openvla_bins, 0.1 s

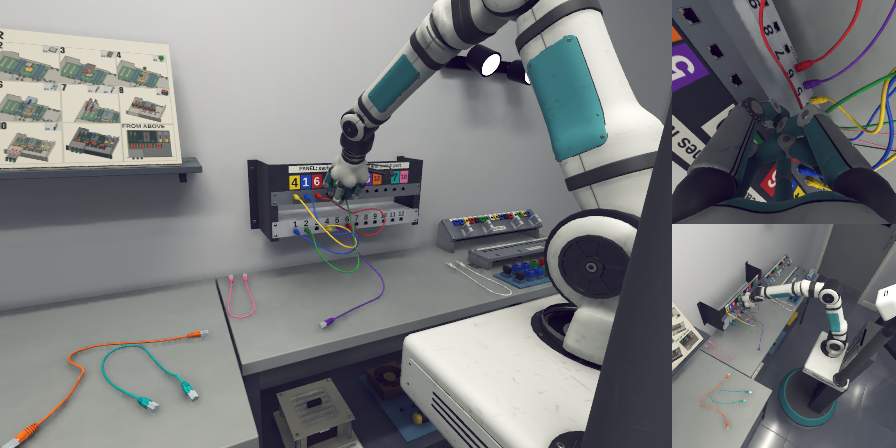R 24 -75 982, -12 60 79, -89 28 -36, 10, tips 0 -3 139, -14 4 115, 6 14 140, -12 17 142, 21 7 90. Base. Camera 1308, 2 -96 -27

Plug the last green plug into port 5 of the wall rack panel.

128 128 128 128 128 128 0 128 128 128 128 128 128 128 128 128 128 128 128 128 128 128 128 128 128
